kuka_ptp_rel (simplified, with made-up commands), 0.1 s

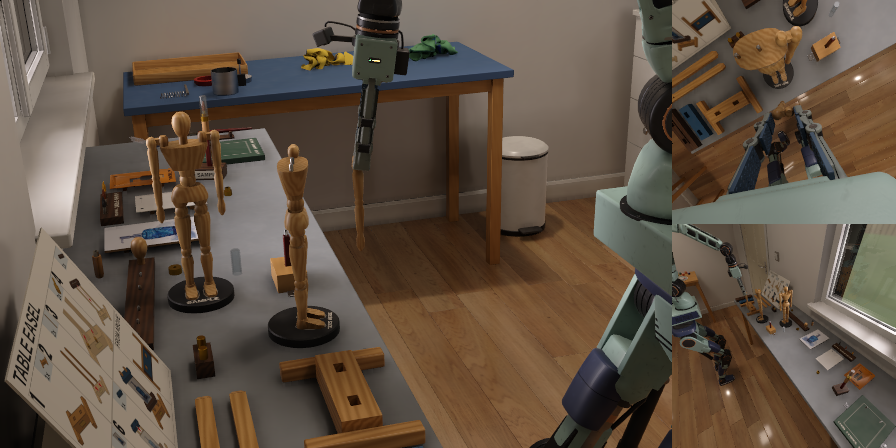R joints 20 10 -5 108 4 53 -13, 454 -184 305, 15 -3 -99, -24 -97 -1, 36. Torso joints 376. Base. Camera 758 1118 723, -18 -91 -37, -98 21 -5

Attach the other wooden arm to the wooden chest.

PTP_REL {A1 -1.32, A2 2.37, A3 0.57, A4 -4.46, A5 -0.38, A6 2.05, A7 2.20}
GRIP(27.7)
